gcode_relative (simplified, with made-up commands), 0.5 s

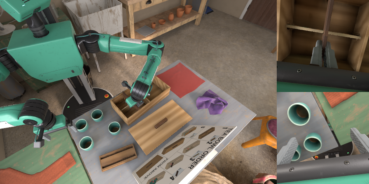R 569 5 172, 0 0 -100, 0 -100 0, 110. L 478 379 88, -29 -11 -95, -35 94 0, 5. Base. Camera 918 275 800, -58 18 -80, 33 94 -3

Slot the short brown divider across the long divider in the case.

T2 G91 G1 X-0.9 Y1.0 Z-7.2 A0.4 B-0.1 C2.3 S0.3
